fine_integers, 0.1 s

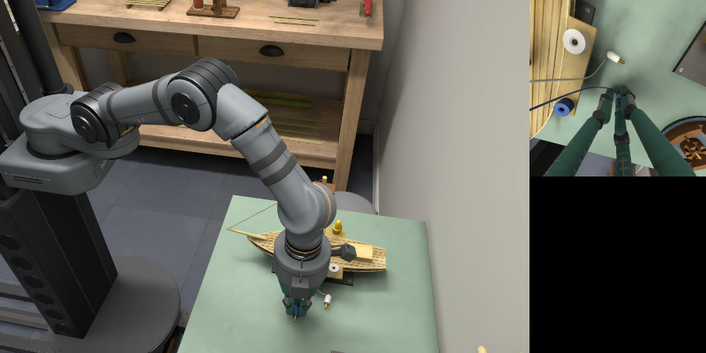R 625 -195 15, 0 1 -100, 90 -43 -1, 15. Base. Camera 650 -666 801, -14 73 -67, 98 19 0
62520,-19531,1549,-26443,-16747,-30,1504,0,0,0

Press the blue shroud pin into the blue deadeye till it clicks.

62454,-19918,3905,-26051,-15404,-1827,795,-18,7,-2
